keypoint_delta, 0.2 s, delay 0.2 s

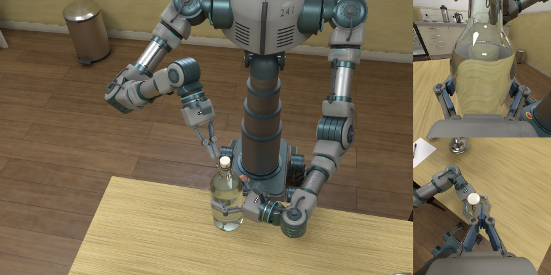R -35 851 692, 30 71 -64, -90 -1 -43, 0. L -19 1006 679, -85 6 52, 52 0 86, 87. Camera 1896, -5 75 66, 100 6 0

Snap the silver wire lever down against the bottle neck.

R500507499500501500500501500 L500501499495499492506500509
